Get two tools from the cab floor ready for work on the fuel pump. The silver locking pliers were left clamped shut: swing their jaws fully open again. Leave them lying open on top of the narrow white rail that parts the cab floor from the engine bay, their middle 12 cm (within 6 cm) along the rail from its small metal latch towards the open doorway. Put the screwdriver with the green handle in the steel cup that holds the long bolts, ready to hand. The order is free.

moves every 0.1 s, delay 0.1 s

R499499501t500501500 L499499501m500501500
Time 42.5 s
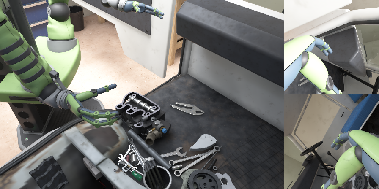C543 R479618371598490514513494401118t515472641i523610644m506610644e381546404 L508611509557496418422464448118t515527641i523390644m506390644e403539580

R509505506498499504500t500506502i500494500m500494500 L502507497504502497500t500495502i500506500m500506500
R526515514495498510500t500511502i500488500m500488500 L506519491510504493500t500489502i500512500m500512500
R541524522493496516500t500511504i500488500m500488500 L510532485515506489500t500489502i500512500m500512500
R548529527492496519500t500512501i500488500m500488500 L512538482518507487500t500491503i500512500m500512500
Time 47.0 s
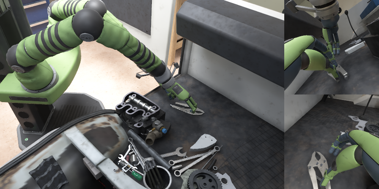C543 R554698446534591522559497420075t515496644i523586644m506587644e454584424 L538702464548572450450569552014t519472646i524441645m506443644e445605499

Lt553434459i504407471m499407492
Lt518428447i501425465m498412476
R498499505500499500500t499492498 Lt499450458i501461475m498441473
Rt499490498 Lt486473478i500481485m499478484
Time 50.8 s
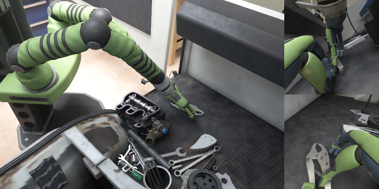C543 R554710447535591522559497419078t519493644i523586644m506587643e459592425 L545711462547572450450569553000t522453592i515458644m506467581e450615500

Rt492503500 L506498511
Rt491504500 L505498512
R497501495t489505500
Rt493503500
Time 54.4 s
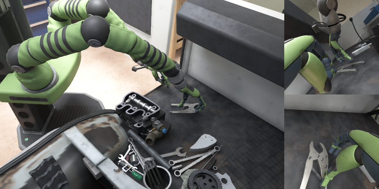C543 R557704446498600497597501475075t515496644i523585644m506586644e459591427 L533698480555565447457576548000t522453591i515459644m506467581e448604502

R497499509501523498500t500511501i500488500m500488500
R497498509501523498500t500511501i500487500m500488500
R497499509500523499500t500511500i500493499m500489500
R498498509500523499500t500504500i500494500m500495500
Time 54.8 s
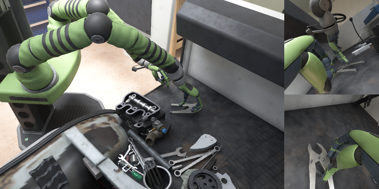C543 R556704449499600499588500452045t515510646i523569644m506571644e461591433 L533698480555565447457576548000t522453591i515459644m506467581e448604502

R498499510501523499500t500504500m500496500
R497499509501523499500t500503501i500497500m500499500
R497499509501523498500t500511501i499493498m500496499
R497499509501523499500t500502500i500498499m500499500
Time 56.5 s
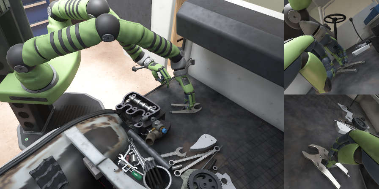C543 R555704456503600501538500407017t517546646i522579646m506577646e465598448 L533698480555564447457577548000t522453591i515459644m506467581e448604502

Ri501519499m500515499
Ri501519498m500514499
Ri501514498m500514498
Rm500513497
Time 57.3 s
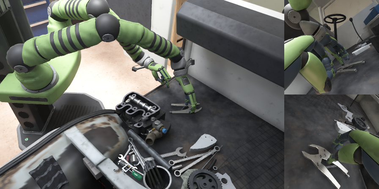C543 R555704456503600501538500407041t518554645i523610644m506610644e465598448 L533698480555564447457577548000t522453591i515459644m506467581e448604502

R500515500
R499514500
R499511501
R499508501
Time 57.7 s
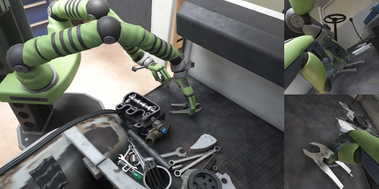C543 R555708456503600501538500407041t518554645i523610644m506610644e466601448 L533698480555564447457577548000t522453591i515459644m506467581e448604502

R499505501
hold
Rt501499500
Rt501500499
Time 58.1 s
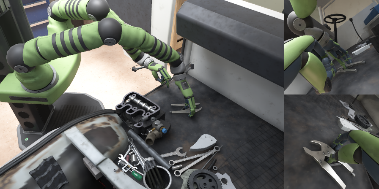C543 R555711456503600501538500407041t518555644i523610644m506610644e467603449 L533698480555564447457577548000t522453591i515459644m506467581e448604502

Rt502503498m500501500
Rt502505498
Rt500501500m499501500
Rt503523492i501490501
Ri501481503m500482501
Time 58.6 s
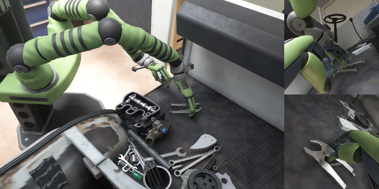C543 R555711456503600501538500407038t520558643i523610644m506611644e467603449 L533698480555564447457577548000t522453591i515459644m506467581e448604502

Rt504528488i501481502
Rt505530484i501481502
Rt506531483m500492500
R499500501t506531483i500481502m500493500
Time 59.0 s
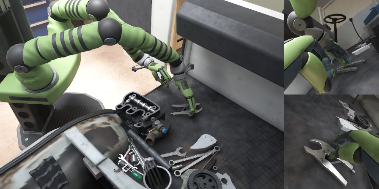C543 R555711456503600501538500407024t520566641i525607645m506603644e467603449 L533698480555564447457577548000t522453591i515459644m506467581e448604502

Rt505530484i499479502
hold
Rt503528485i498477503m500492501 L500499500
hold
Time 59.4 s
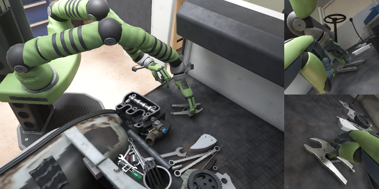C543 R555711456503600501538500407023t522569640i526610644m506604644e467603449 L533698480555564447457577548000t522453591i515459644m506467581e448604502

R500499500
hold
hold
R499494500
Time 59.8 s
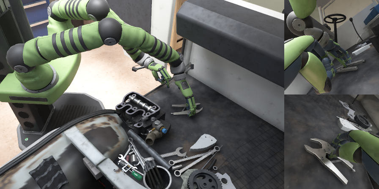C543 R555711456503600501538500407023t520569640i526610644m506605644e467603449 L533698480555564447457577548000t522453591i515459644m506467581e448604502

R499487499
R496477497
R493471495t507527485
R493475496
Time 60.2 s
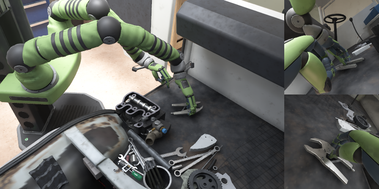C543 R554707455503600501538500407023t520569640i526610644m506606644e466601448 L533698480555564447457577548000t522453591i515459644m506467581e448604502

R495485498t507527485
hold
Rt502527485
Rt500527485m500493500
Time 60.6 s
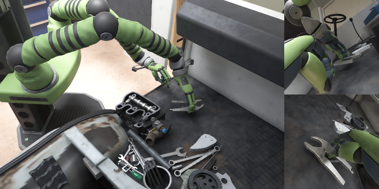C543 R553702454503600502538500407023t523569640i526610644m506604644e464596446 L533698480555564447457577548000t522453591i515459644m506467581e448604502

hold
hold
R496476496503502497500
R492455492506503494500
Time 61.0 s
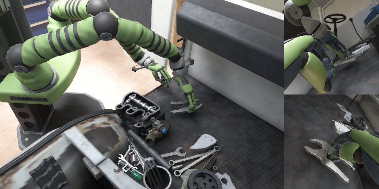C543 R553702454503600502538500407023t518570640i527610644m506606644e464596446 L533698480555564447457577548000t522453591i515459644m506467581e448604502

R488435487509505492500
R485433486510505492500e468449474
R483434484510506493500
R480435482509506494500
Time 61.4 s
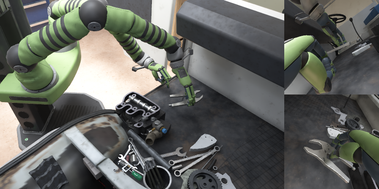C543 R550683451512599512533507406023t518569640i527610644m506606644e456582439 L533698480555564447457577548000t522453591i515459644m506467581e448604502

R476437479509507495500
R473439477508508495500
R470442474508509496500
R466446472508510496500
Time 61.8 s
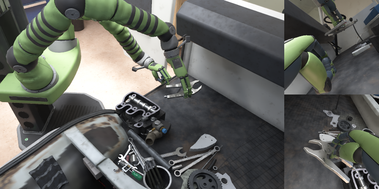C543 R543663444520596521526515405024t518569640i527609644m506606644e443567429 L533698480555564447457577548000t522453591i515459644m506467581e448604502

R462451469507511498500
R457457467506512499500
R454464465505512501500
R451471463504513502500
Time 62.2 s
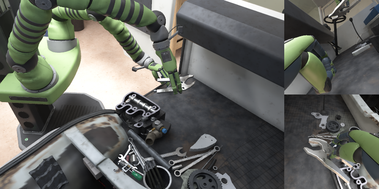C543 R533648435525593526516522404024t518569640i527609644m506606644e427556421 L533698480555564447457577548000t522453591i515459644m506467581e448604502

R449479461503514504500
R447485460502514505500
R447491460501514506500
R447496459500514507500
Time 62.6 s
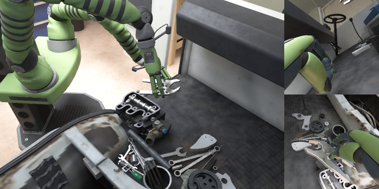C543 R514640420526593526498527404024t518569640i527609644m506606644e412549416 L533698480555564447457577548000t522453591i515459644m506467581e448604502

R447501459499514507500
R448504459498514508500
R448506459498513508500
R449508459497513509500
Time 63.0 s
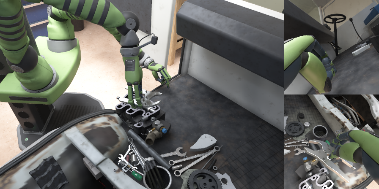C543 R497641405522595521480526405024t518569640i527609645m506606644e401546413 L533698480555564447457577548000t522453591i515459644m506467581e448604502

R450510459496512509500
R451512458495511509500
R452512458494510509500
R452512457494510509500
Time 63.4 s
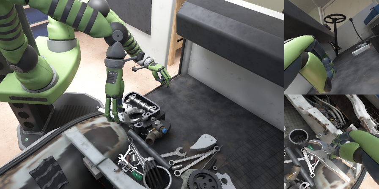C543 R480646390515598514465519408024t518569640i527609645m506606644e394545411 L533698480555564447457577548000t522453591i515459644m506467581e448604502

R453511456493510508500
R455511455492510508500
R460515458491511507500
R467519464491513506500
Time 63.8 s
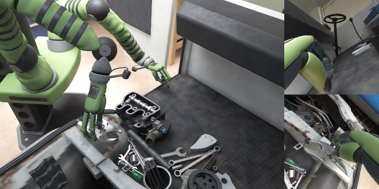C543 R465650374507600506453508412024t518569640i527609645m506606644e390544410 L533698480555564447457577548000t522453591i515459644m506467581e448604502

R478515476493510504500
R489508488496506502500
hold
hold
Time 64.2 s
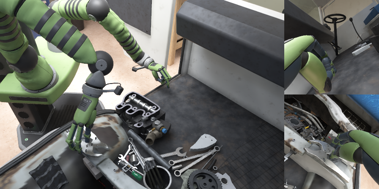C543 R458655366504600498444501417024t518569640i527609645m506606644e392546408 L533698480555564447457577548000t522453591i515459644m506467581e448604502

hold
R501502500499506503500
R503507499498511505500
R505510498498513507500
R504510498498511505500
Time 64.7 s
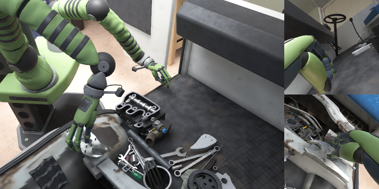C543 R458656365502600498441499419024t518569640i527609645m506606644e396547407 L533698480555564447457577548000t522453591i515459644m506467581e448604502

R502507499
R500505500
R500503501500501501500
R499503501
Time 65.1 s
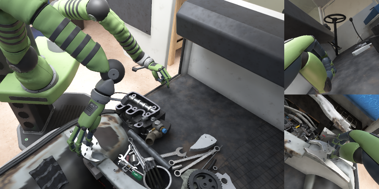C543 R459660364496600496432495427024t518569640i527609645m506606644e403550406 L533698480555564447457577548000t522453591i515459644m506467581e448604502

hold
hold
hold
hold
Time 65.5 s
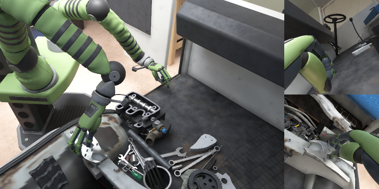C543 R459662364496600496432494427024t518569640i527609645m506606644e404550406 L533698480555564447457577548000t522453591i515459644m506467581e448604502

R499499501
hold
hold
R499499501
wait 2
Rt506499500i502517494m500514499
Rt509499501i502518494m499519497
Rt510498501i502518494m499519497
R500499500t504498501i501510496m499511498
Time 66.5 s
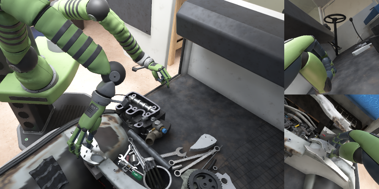C543 R459662364495600496432494427034t523570639i528621641m506617644e404550406 L533698480555564447457577548000t522453591i515459644m506467581e448604502

R500500501t497499500i499498501m500502502
R500500501t490501499i499494502m501498502
Rt490501499i499493503m501496502
Rt490501499i500496502
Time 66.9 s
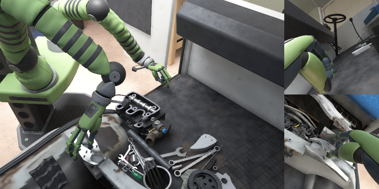C543 R459662364495600496432494427042t523568640i528625639m505626643e404551405 L533698480555564447457577548000t522453591i515459644m506467581e448604502

Rt499500500i498498500
Rt503499501i497500500
Rt508498501
Rt505499501
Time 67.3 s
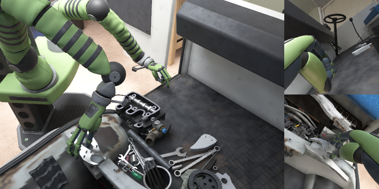C543 R459662364495600496432494427038t516569639i527621641m506623644e404551405 L533698480555564447457577548000t522453591i515459644m506467581e448604502

Rt503499500i499500500
hold
R499497501t499500500
R499493501t498500500
R499488502
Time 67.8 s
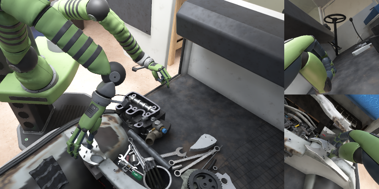C543 R459662364495600496432494427039t522568640i525622641m506623644e404551405 L533698480555564447457577548000t522453591i515459644m506467581e448604502

R499483502
R500479503
R503474505i499500500
R514476512498499499500
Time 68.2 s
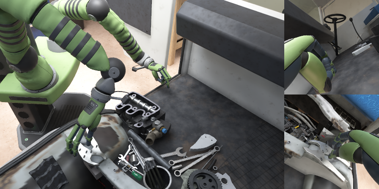C543 R459658365495600496432494427039t520568640i525622641m506623644e402549406 L533698480555564447457577548000t522453591i515459644m506467581e448604502

R530483522495498499500
R545493528491495499500
R555501528487493501500
R557512525485490502500
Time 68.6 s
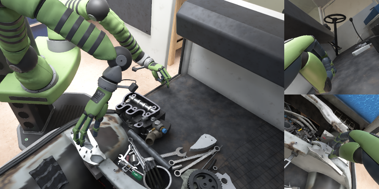C543 R467651370497600492433491426039t520568640i524622641m506623644e405549408 L533698480555564447457577548000t522453591i515459644m506467581e448604502

R553525521485489503500
R542539518488488503500
R528550515493488502500
R516557512497490499500
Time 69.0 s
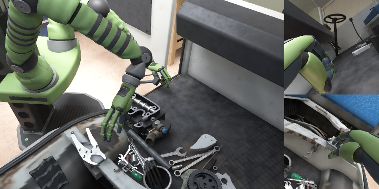C543 R485658377495597475443477421039t520568640i524622641m506623644e423557412 L533698480555564447457577548000t522453591i515459644m506467581e448604502

R507560508499493495500
R504556506500498490500
R505547505500504486500m500501500
R510541504499507483500
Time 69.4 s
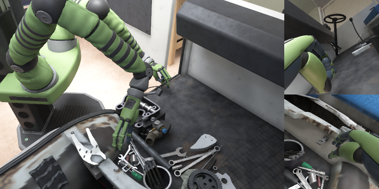C543 R490678380501596472450476417039t520568640i524622641m506623644e433564413 L533698480555564447457577548000t522453591i515459644m506467581e448604502

R515539501497508483500
R515534500496506487500
hold
R504508500499501496500
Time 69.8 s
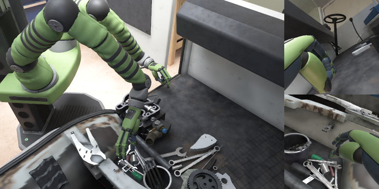C543 R495692380516594469440485422040t520568640i524622641m506624644e440571413 L533698480555564447457577548000t522453591i515459644m506467581e448604502

hold
hold
hold
R504505493501500503500
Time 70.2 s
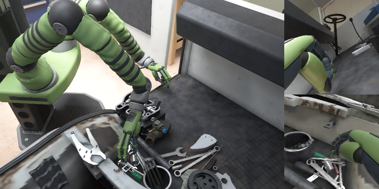C543 R496694380519593469438486422040t520568640i524622641m506624644e442573413 L533698480555564447457577548000t522453591i515459644m506467581e448604502

R509512485502501506500
R513519478502501508500
R514520477503501507500
R511520479503501506500
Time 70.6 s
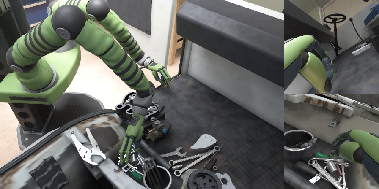C543 R499698376514594470439484423040t520568640i524622641m506624644e445577412 L533698480555564447457577548000t522453591i515459644m506467581e448604502

R509519480503501505500
R506519482503501505500
R505518484503501504500
R502515489
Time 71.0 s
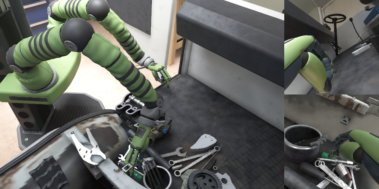C543 R502704370507596473439483423040t520568640i524622641m506624644e449586409 L533698480555564447457577548000t522453591i515459644m506467581e448604502

R500511494501500501500
R498506497
R497503497
R496502495500500500500t501500500
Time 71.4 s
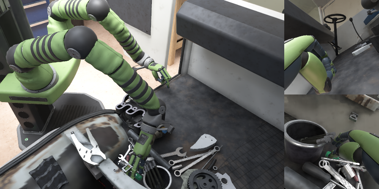C543 R503710366504597475439483423040t520568640i524622641m506624644e451590407 L533698480555564447457577548000t522453591i515459644m506467581e448604502

R496502493
R496502492501501501500
R496504492502503502500
R497506493504504502500
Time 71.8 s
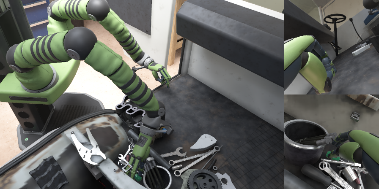C543 R502710364504597475439483423040t521568640i524622641m506624644e451591406 L533698480555564447457577548000t522453591i515459644m506467581e448604502

R499507496506504501500
R500504498t499500500
R500501500503501499500
Rt498501500
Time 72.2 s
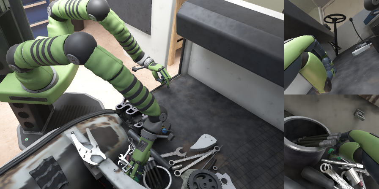C543 R501713362501598480436485425040t521568640i524622641m506624644e451593403 L533698480555564447457577548000t522453591i515459644m506467581e448604502

hold
hold
Rt499500500
R499500501500503500500
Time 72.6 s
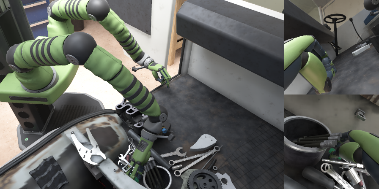C543 R502713362501598481436486424039t520569640i524622641m506624644e451593403 L533698480555564447457577548000t522453591i515459644m506467581e448604502

R499501501499507501500t501500500
R500501501499509502500
R500501501499507501500t502499500
hold
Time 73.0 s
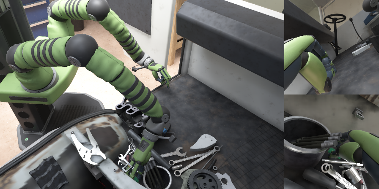C543 R502713362499598480431485429039t521569640i524622641m506624644e452595403 L533698480555564447457577548000t522453591i515459644m506467581e448604502

hold
Rt499499501
R499499500500500500500t498499501
Rt495489503i500490502m500491500
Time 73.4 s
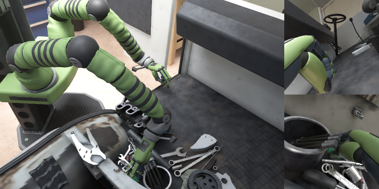C543 R502713362498598480430485431038t522570640i524622641m506624644e452596403 L533698480555564447457577548000t522453591i515459644m506467581e448604502

Rt494486504i500482505m500481504
Rt494486504i502481505m501481503
Rt494482504i503481503m501481502
Rt496482504i501481502m500481500
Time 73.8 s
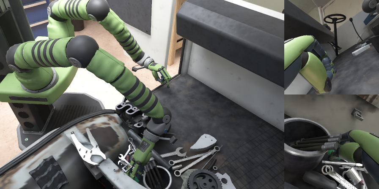C543 R501712361498598479430484431025t519565641i525604646m507606647e452596403 L533698480555564447457577548000t522453591i515459644m506467581e448604502

Rt498483503i499481501m500481499
Rt502488502i498482499m500482498
Rt505495501i498482499m500482497
Rt506497501i498482498m499482497
